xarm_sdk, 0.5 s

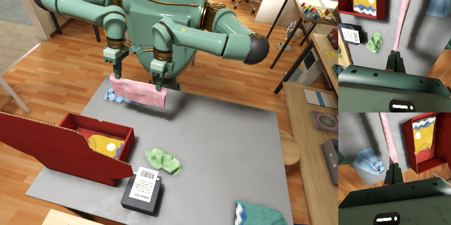R 427 -71 265, 22 1 -98, 98 1 22, 2. L 425 107 264, 22 -1 -98, -98 0 -22, 2. Base. Camera 934 284 784, -60 -15 -79, -31 95 6
right.set_servo_cartesian([426.9, -70.8, 264.8, 167.4, -0.2, 90.7])
right.set_gripper_position(14)
left.set_servo_cartesian([424.6, 107.5, 264.2, -167.6, -0.3, -90.2])
left.set_gripper_position(15)
base.move(0.0, 0.0, 0.0)

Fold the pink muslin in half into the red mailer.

right.set_servo_cartesian([426.6, -70.5, 264.5, 167.4, 0.1, 90.6])
right.set_gripper_position(0)
left.set_servo_cartesian([424.4, 109.3, 264.1, -167.5, -0.2, -90.1])
left.set_gripper_position(0)
base.move(-0.2, -40.3, -2.3)
